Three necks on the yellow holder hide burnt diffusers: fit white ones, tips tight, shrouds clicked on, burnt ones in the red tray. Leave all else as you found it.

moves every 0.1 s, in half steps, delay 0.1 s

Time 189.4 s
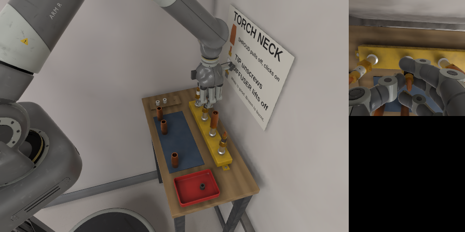C546 R525651415499600500537500407009t500486674i530497673m500518678r470497673e457518383

R505498496502384501500
R505498496502384501500
R505498498502384501500
R505498498502384501500
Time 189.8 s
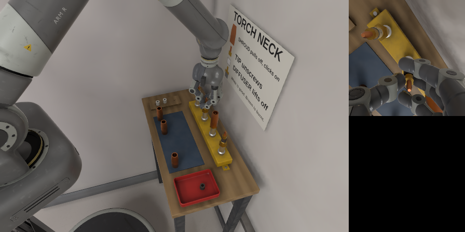C546 R525651414500600499596500471009t500486674i530496673m500518678r470497673e464515376

R504498500502384501500
R506498501500384500500m500480493
R505498503499384502500
R504498505501386503500
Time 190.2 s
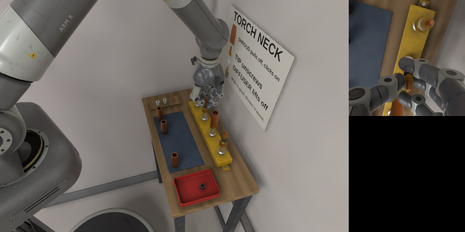C546 R525651414500600499583500556009t500486674i530496673m500518678r470496673e470514368

R502498504501388503500
R502498505502388501500
R501498507502388501500
R499498506500390500500
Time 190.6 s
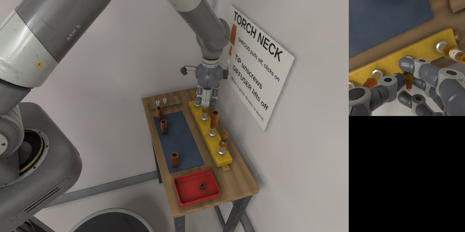C546 R526651414500600499521501598009t500486675i530496673m500518679r470496673e476515361

R497498505500390500500t500520491m500479492
R497498505499390502500
R495498504499392502500
R495500504500394500500
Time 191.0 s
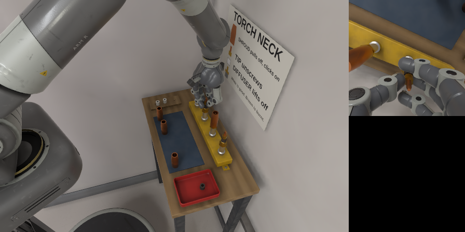C546 R526651414500600500432500574009t500486675i530496673m500518679r470496673e481517354

R494500503500394500500
R493498501499410502500e525516468
R493500501499452502500
hold
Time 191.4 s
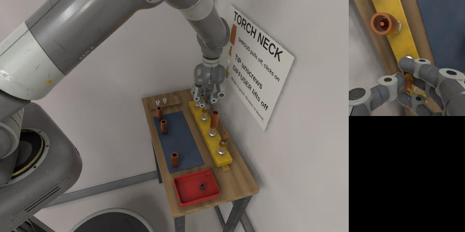C546 R526651414500600499400500506009t500486675i530496673m500518679r470496673e486520348

hold
R497498501500500500500
hold
Rt500521490i500499500m500478491r500499500
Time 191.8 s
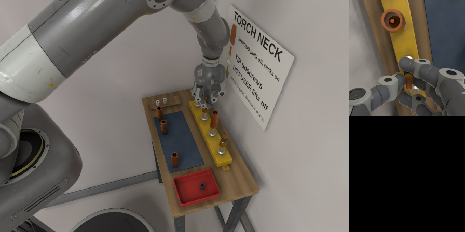C546 R527651415500600499400500499009t500486675i530496673m500518679r470496673e487521348

hold
R500500500500500500500
hold
Rm500476490
hold
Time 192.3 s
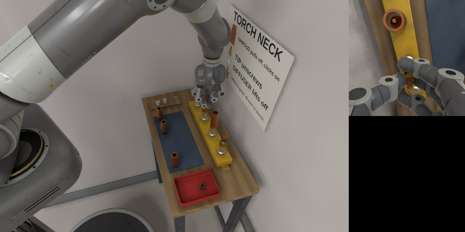C546 R527651415500600500400500499009t500487675i530495673m500519679r470496673e487521347

hold
R494498499t500511495m500486495
R492500498500508500500t500501500m500498500
R492500498500544500500t500499500i500502500m500501500r500502500e479484525
R494500499500584500500t500498499i500503500m500503500r500503500
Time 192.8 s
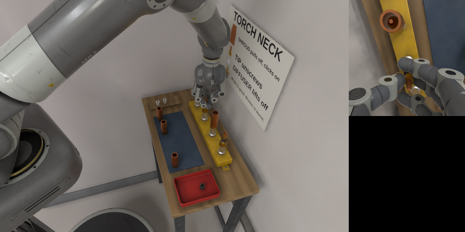C546 R527651414500600500400500501010t500486676i530495673m500519679r470496673e487521347

R496500500498604499500t500498499i500505500m500505500r500505500
R497500498498608499500t500495499i500513502m500507500r500513502
R498500499500608500500t500491499i500519504m500507499r500520504
R498500499500610500500t500490499i500520504m500502499r500519504
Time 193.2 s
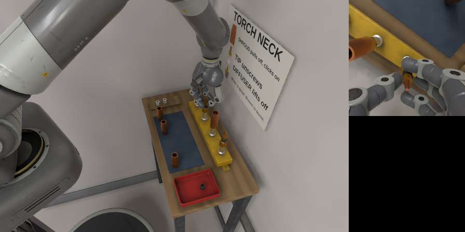C546 R526651414500600499433500574021t500480676i530503673m500524679r470504673e481517354

R502498501498610499500t500494500i500515503m500498499r500514503
R502498501500610500500t500499501i500509502m500496500r500508502
R500500500500612500500
R499500497498614499500
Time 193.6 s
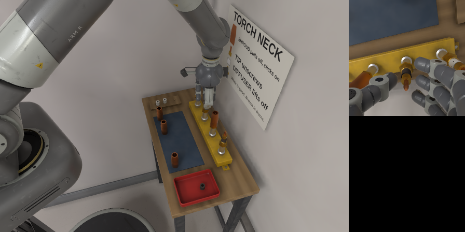C546 R526651414499600500512500599027t500473676i530521677m500524678r470521677e476515361

R500500500498616499500
R500500500500616500500t500501500
R500500500501616498500
R500500500498616499500
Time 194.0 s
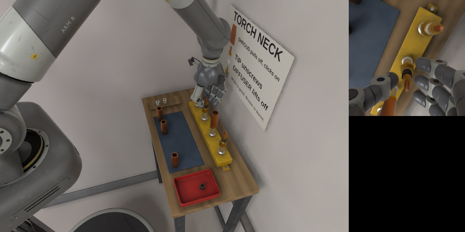C546 R526651414499600500585501552025t500475676i530522678m500523678r470522678e471515368

R500500500498614499500
R500500500498614499500
R498500499500616500500
R500500500501616498500
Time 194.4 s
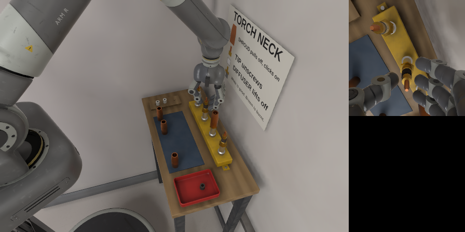C546 R526651414499600499597501477025t500475676i530522678m500523678r470522678e464516376

R500500500499614497500
R500500500498614499500
R500500500498616499500
R500500500498616499500
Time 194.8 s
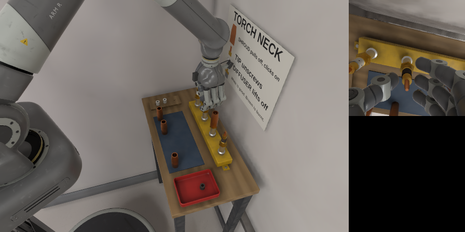C546 R526651414499600499533500405024t500475676i530522678m500523678r470522678e457518383

R500500500500616500500t500506500i500496501m500495500r500496501
R500500500500614500500
R500500500498614499500i500495500m500494500r500495500
R500500500498616499500t500506500i500494500m500494500r500494500
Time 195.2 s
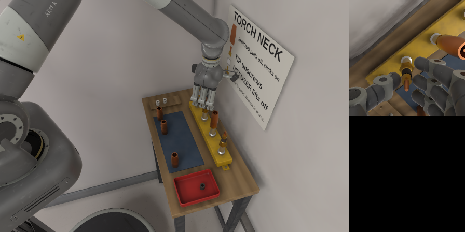C546 R526651414499600500447499415017t500479676i530519679m500519678r470519679e450523391

R500500500498592499500t500502499i500498499m500499499r500498499
R500500500500544500500t500505498i500498499m500498499r500498499
R501500498500486500500t500509496i500497498m500496498r500497498
R499500497500430500500t500511495i500495498m500494498r500496498
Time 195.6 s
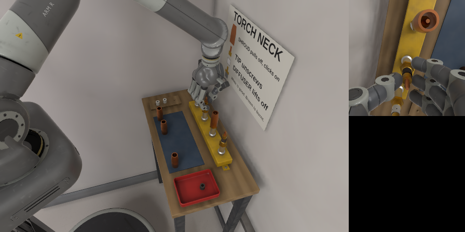C546 R526651415499600500412499453013t500482676i530515678m500517678r470515678e445529397

R499500497500394500500t500510496
R499500497500382500500m500493498r500497499
R499498497502382501500
R499498497502382501500
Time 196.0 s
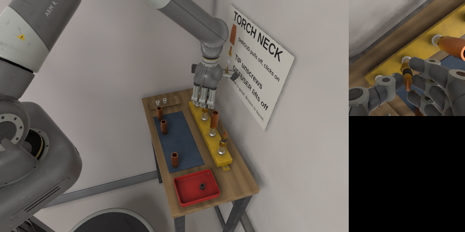C546 R526651415500600499471499404011t500483675i530511676m500517678r470511676e450523392

R499498497500382500500
R501498498500382500500t500509497i500499500r500499500
R502500497502382501500m500492497
R502498497502384501500
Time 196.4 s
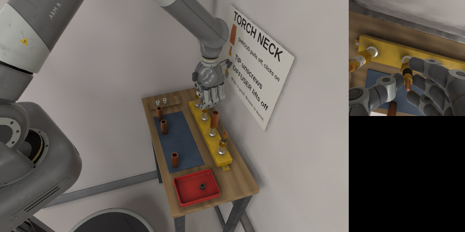C546 R525651415500600499557499418010t500484675i530510676m500517678r470510676e456518384

R501498498502384501500
R503500499500382500500
R503498499500384500500
R503498499501384503500
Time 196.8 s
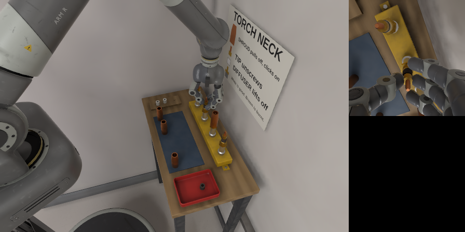C546 R525651414500600499600500493010t500484675i530510676m500517678r470510676e463515376

R502500501501384503500m500491497
R502498501502384501500
R502498501502384501500
R501500503500384500500
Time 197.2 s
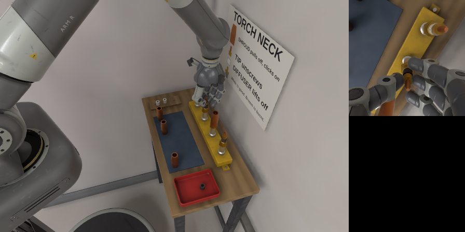C546 R526651414500600499568501573010t500484675i530510676m500517678r470510676e470514368

R501500503500384500500
R501498503502386501500
R499500502501390503500i500499500
R499500502499390502500r500499500
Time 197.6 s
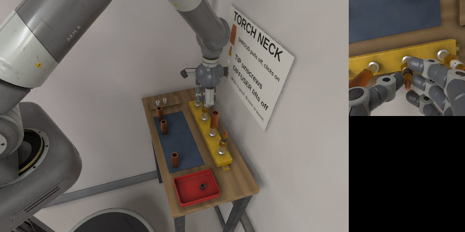C546 R526651414500600500486500599010t500484675i530510676m500517678r470510676e476515361

R499500502500390500500
R497500501502392501500
R497498501502394501500
R497500501500396500500t500509496
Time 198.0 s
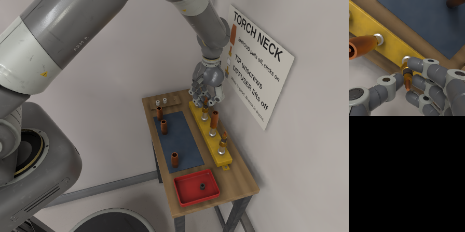C546 R526651414500600500417500556010t500484675i530509676m500517678r470509676e481517354

R497500501500398500500
R497500501499430502500
R497500498
R497500498500496500500
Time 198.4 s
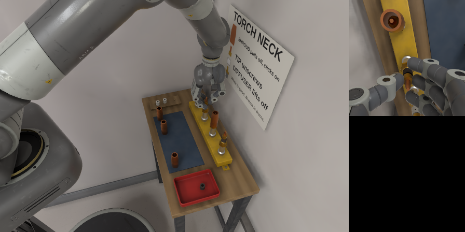C546 R526651415500600500400500499010t500484675i530509676m500517678r470509676e485519350

hold
Rt500508497m500492497
Rt500503499m500497499
Rt500499500m500501500
R497500498500536500500t500498500i500502500m500502500r500502500
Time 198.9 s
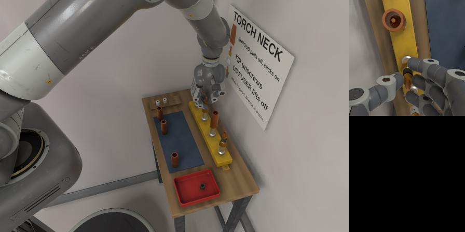C546 R526651414500600500400500497011t500483676i530509676m500517678r470509676e485519350

R498500499500580500500t500497500i500504500m500503500r500504500
R498500499498602499500t500497500i500505500m500504500r500505500
R500498500498608499500t500494500i500509501m500504500r500509501
R500498500500608500500t500494500i500509502r500509502
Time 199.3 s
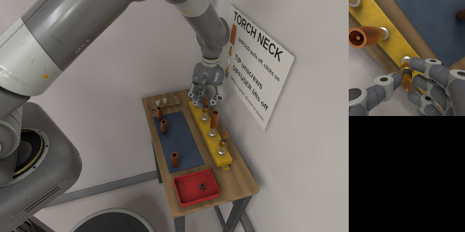C546 R526651414500600499416500554018t500479676i530513676m500521678r470513676e482518353

R500500500500608500500t500496500i500508502r500508502
R501500498500610500500
R500500500498610499500
R498500499498610499500i500502500
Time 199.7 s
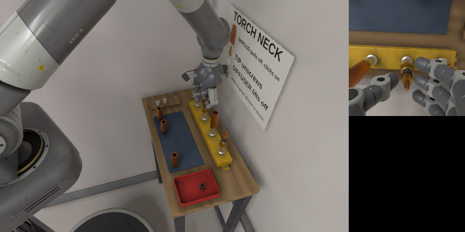C546 R526651414499600500485500599025t500475676i530521678m500523678r470521678e478516359

R500500500500612500500r500501500
R500500500500616500500
R500500500498616499500
R500498500498614499500
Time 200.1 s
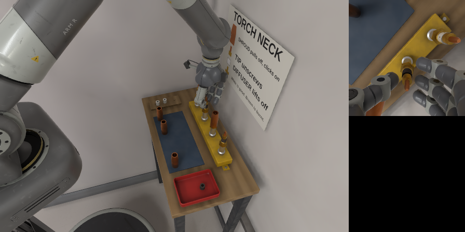C546 R526651414499600500566501575025t500475676i530523678m500523678r470522678e472515366

R500498500499616497500e475500527
R500500500501616498500
R498500499500614500500
R500500500498616499500
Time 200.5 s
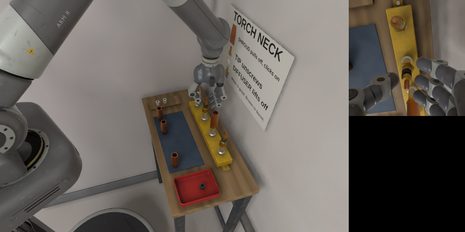C546 R526650414500600500600500495025t500475676i530523678m500523678r470522678e466515372

R500500500498616499500
R500500500500614500500
R500500500501616498500
R500500500498616499500
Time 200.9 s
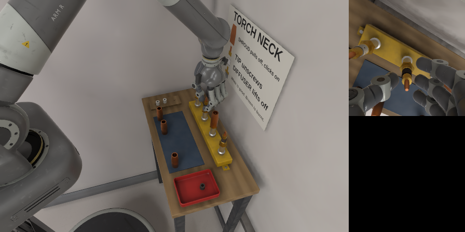C546 R526650414499600500559500419025t500475676i530523678m500523678r470522678e460517380

R498502499498616499500
R500500500498616499500t500505500i500495500m500495500r500495500
R500500500498614499500i500490500r500491500
R500500500498614499500t500505500i500496500m500495500r500496500
